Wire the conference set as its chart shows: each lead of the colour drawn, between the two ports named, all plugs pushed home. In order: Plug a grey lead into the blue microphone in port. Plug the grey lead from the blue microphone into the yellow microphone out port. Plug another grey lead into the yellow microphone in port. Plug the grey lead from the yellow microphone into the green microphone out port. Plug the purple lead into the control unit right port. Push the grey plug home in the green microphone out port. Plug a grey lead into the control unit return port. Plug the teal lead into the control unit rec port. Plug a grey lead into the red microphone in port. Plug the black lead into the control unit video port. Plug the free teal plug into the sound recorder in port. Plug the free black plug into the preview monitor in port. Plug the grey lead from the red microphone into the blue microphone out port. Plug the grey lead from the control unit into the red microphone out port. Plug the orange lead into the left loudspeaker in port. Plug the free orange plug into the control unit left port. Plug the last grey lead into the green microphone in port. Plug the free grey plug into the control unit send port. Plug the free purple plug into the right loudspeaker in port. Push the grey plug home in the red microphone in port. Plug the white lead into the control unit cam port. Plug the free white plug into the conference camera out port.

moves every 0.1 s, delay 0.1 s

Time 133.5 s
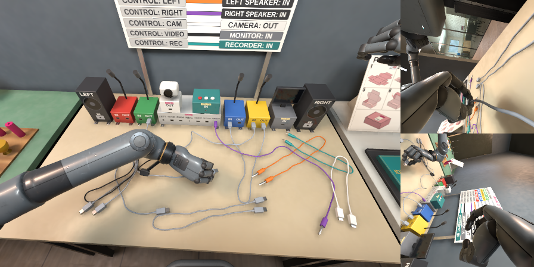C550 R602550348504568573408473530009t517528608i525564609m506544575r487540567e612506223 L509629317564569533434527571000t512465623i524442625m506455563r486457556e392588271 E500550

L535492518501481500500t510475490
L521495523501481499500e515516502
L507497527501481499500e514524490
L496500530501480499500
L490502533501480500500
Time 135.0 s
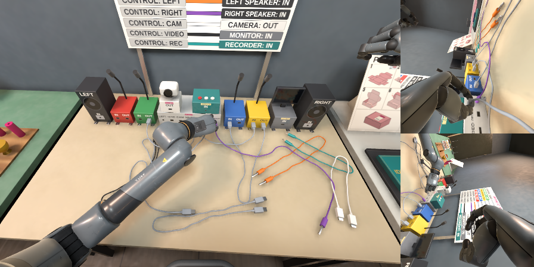C550 R602550348504568573408473530009t517528608i525564609m506544575r487540567e611506223 L507632367507569572405527484000t513465623i524442625m506455563r486457556e425615263 E500550

L500518513
L500513508
L500509505t509480493i499520491
L500505503500499500500t508488496i499513495
hold
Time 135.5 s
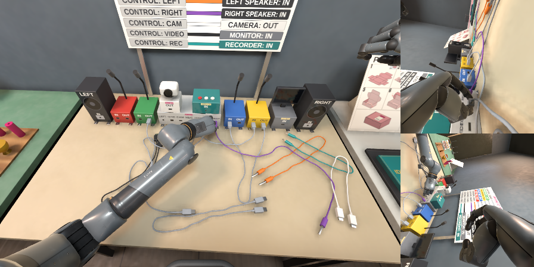C550 R602550348504568573408473530009t517528608i525564609m506544575r487540567e612506223 L507639373505568573405526482001t514466623i525442625m506455563r486457556e429615265 E500550

Lt506487496i499513495
hold
hold
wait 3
Lt503486496i499512495
hold
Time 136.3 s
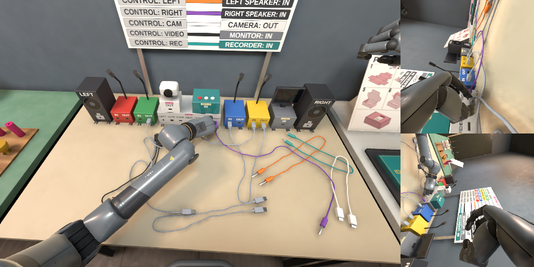C550 R602550348504568573408473530009t517528608i525564609m506544575r487540567e612506223 L507639373505568573405526481003t517467624i525442625m506455563r486457556e430616265 E500550

hold
hold
hold
hold
L500501503504502499500
L501502505507503498500t502486496i499512496
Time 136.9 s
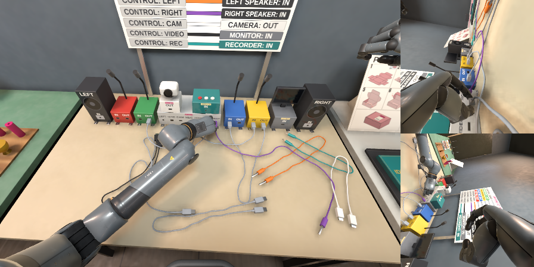C550 R602550348504568573408473530009t517528608i525564609m506544575r487540567e612506223 L507639373505568573405526481003t516467623i525441625m506455563r486457556e430616265 E500550

L500501505
L500500506
L500500507
L501500506
L501500504t504486496i499514495
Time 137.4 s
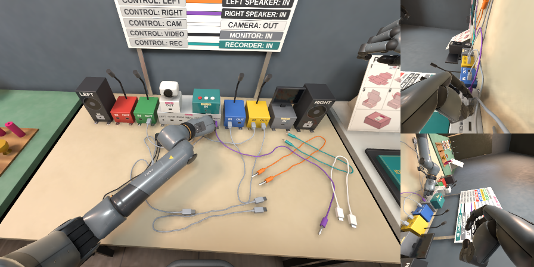C550 R602550348504568573408473530009t517528608i525564609m506544575r487540567e612506223 L507640376508564577405529486002t514466623i525441625m506455563r486457556e429615267 E500550

Lt504483495i499516494
L500501503t504480493i498519492
Lt504477492i498521491
L500500503t505475490i498523489
Lt506473489i498525488
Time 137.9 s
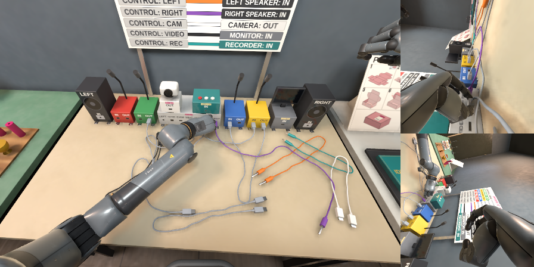C550 R602549348504568573408473530009t517528608i525564609m506544575r487540567e612506224 L508640377508564577405529486001t514466623i524442625m506455563r486457556e429614268 E500550

hold
hold
L501500502501500498500t508470487i498528485
L501500502500500496500t508469486i498528484
L502500504
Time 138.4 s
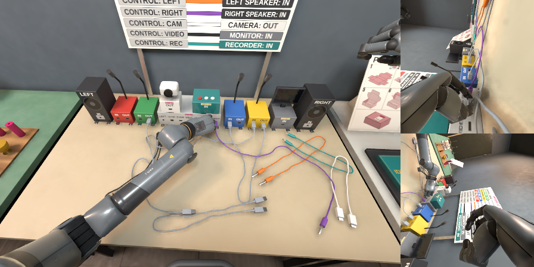C550 R602549348504568573408473530009t517528608i525564609m506544575r487540567e612506224 L508640377509563577406531486001t513466623i524443625m506455563r486457556e429615268 E500550

L502500506i498528484
L502501507
L502501508
L502501510
L502502511
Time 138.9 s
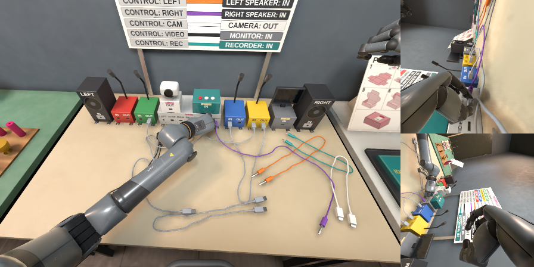C550 R602549348504568573408473530009t517528608i525564609m506544575r487540567e612506224 L508640379510564576407533485001t513467623i524444624m506455563r486457556e430614269 E500550

L502502512
L501503511
L501503511
hold
L500503511
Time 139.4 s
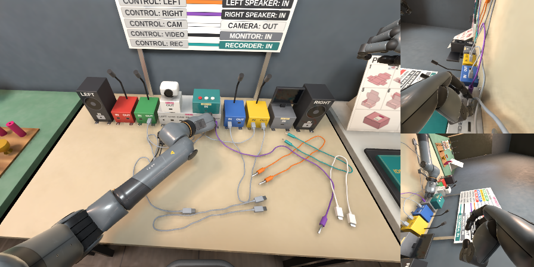C550 R602549349504568573408473530009t517528608i525564609m506544575r487540567e612506225 L508640381510564576407533485001t512467623i524445624m506455563r486457556e430613272 E500550

L500502510
L500500506
L500498501
L500498499
L500498498
